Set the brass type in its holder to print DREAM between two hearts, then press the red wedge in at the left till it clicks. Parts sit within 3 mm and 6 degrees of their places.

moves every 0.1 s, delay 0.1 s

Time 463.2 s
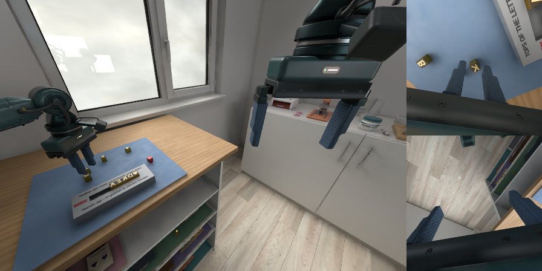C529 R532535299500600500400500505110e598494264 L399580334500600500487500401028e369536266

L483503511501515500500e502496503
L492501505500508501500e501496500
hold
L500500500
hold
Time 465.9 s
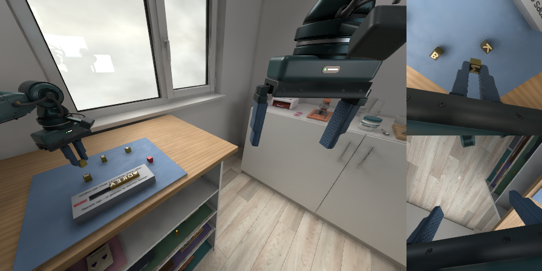C529 R532535299500600500400500505110e598494264 L397575334498600502485502401017e369534266

L544500467506458502500e496498490
L544503467507457501500e499495495
L542504469507460500500
L538504472507464499500
L528503479505473499500
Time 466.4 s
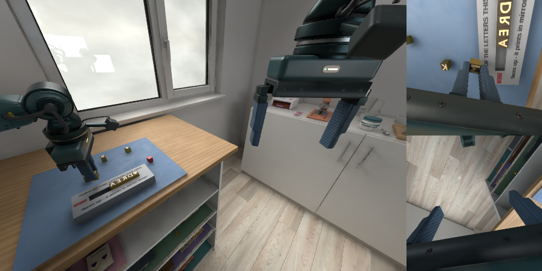C529 R532535299500600500400500505110e597494264 L420575318490599511555515418017e369532264

L519502486503482499500
L510501493502491499500
L503500498501497500500
hold
hold
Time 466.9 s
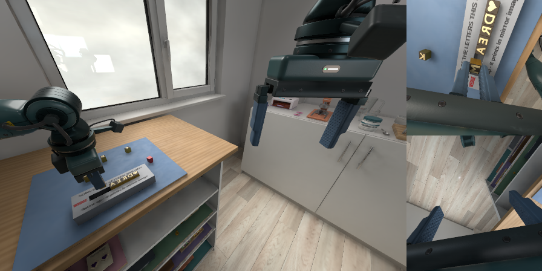C529 R532535299500600500400500505110e598494264 L425576314488598512568517429017e370531266

L502506500
L504511500
L503511499
L501508499
L501505499
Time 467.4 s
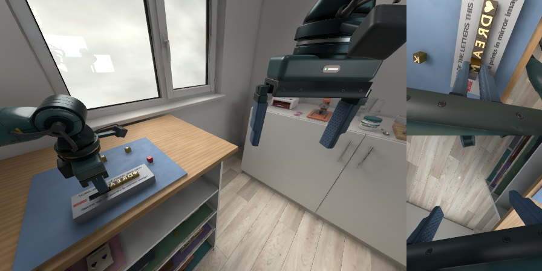C529 R532535299500600500400500505110e597494264 L426580314488598512568517429017e370532267

L502503498499500499500
L502502499497500497500
L501504499494500494500
L500505500492500492500
L500506501491500491500
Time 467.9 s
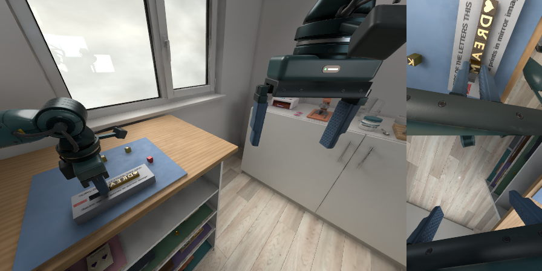C529 R533535299500600500400500505110e598494264 L426582314495600506570508429017e370533266

L501505502494501494500
L502504502497501498500
hold
L501501501
hold
